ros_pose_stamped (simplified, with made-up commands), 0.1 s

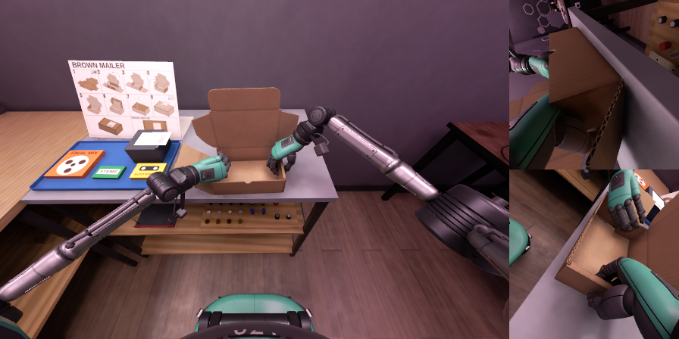R 527 -102 834, -1 -14 -99, 4 99 -14, 6, tips 16 48 120, 21 68 124, 4 70 124, -12 71 121, -27 85 110. L 554 122 842, 90 1 -44, 0 100 1, 0, tips 16 -37 124, 22 -51 125, 4 -50 124, -12 -49 121, -28 -50 110. Base. Head 0 41. Camera 140 -1 1285, 66 0 -75, 0 -100 0
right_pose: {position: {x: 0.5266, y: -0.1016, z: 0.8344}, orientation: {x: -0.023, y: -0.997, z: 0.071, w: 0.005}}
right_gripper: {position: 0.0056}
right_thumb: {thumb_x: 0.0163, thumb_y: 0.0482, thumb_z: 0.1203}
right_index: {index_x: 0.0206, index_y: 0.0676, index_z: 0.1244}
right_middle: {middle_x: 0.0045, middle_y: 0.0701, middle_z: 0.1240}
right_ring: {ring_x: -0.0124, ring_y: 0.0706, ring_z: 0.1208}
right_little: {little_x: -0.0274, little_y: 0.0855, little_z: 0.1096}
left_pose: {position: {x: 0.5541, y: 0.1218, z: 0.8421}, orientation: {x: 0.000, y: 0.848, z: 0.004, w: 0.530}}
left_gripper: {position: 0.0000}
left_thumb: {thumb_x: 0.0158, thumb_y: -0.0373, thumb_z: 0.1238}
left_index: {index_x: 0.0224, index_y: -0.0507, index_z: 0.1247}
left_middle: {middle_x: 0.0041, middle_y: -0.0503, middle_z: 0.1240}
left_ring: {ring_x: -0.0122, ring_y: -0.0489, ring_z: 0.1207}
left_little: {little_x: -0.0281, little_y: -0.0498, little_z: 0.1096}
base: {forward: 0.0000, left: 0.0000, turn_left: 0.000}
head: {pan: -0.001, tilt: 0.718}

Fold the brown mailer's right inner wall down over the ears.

right_pose: {position: {x: 0.5268, y: -0.0996, z: 0.8350}, orientation: {x: -0.023, y: -0.997, z: 0.071, w: 0.005}}
right_gripper: {position: 0.0004}
right_thumb: {thumb_x: 0.0185, thumb_y: 0.0658, thumb_z: 0.1109}
right_index: {index_x: 0.0201, index_y: 0.0563, index_z: 0.1215}
right_middle: {middle_x: 0.0045, middle_y: 0.0663, middle_z: 0.1229}
right_ring: {ring_x: -0.0122, ring_y: 0.0676, ring_z: 0.1200}
left_pose: {position: {x: 0.5543, y: 0.1216, z: 0.8388}, orientation: {x: 0.000, y: 0.846, z: 0.004, w: 0.534}}
left_thumb: {thumb_x: 0.0161, thumb_y: -0.0537, thumb_z: 0.1177}
left_index: {index_x: 0.0201, index_y: -0.0388, index_z: 0.1197}
left_middle: {middle_x: 0.0044, middle_y: -0.0478, middle_z: 0.1225}
left_ring: {ring_x: -0.0121, ring_y: -0.0480, ring_z: 0.1202}
left_little: {little_x: -0.0280, little_y: -0.0498, little_z: 0.1096}
